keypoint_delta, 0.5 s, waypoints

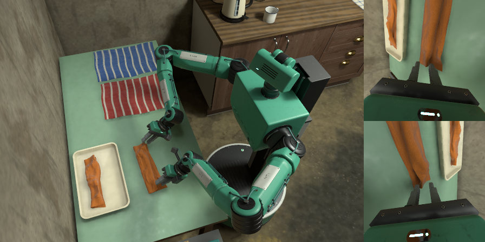R -151 1285 834, -67 71 -22, -68 -71 -20, 26. L -69 1287 605, -68 72 -15, 69 69 21, 26. Base. Camera 2139, 2 80 60, 100 -2 0

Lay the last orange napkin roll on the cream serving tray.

R450467485600544528546557512 L452467488594541528545555513 B500500500
